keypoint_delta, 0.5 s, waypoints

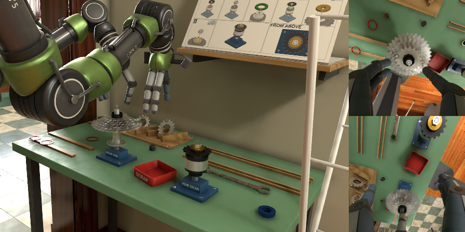R -30 235 936, 0 100 0, -27 0 -96, 126, tips 0 -75 146, 12 74 147, -12 74 147. L -163 245 1004, 0 100 0, 90 0 -43, 66, tips 0 42 145, 12 -41 147, -12 -41 147. Base. Camera 435, 1 28 96, 100 -5 0

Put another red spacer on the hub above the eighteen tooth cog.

R499500500501500500501499500i500500500m500500500 L399513530512493548522504480t500493500i500505500m500506500 B500500500
